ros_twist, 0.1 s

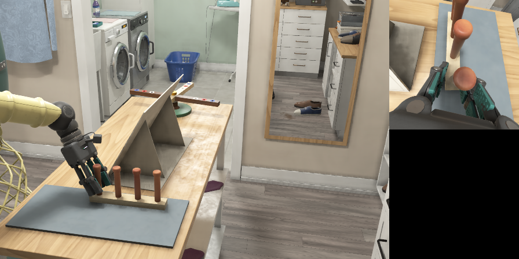R 628 -479 58, 46 -21 -86, -42 -91 0, 37. Camera 892 -1576 715, 2 92 -40, 100 -1 1

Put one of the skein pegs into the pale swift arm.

twist: {linear: {x: 0.003, y: 0.001, z: 0.000}, angular: {x: 0.00, y: 0.00, z: 0.00}}
gripper: {position: 0.000}
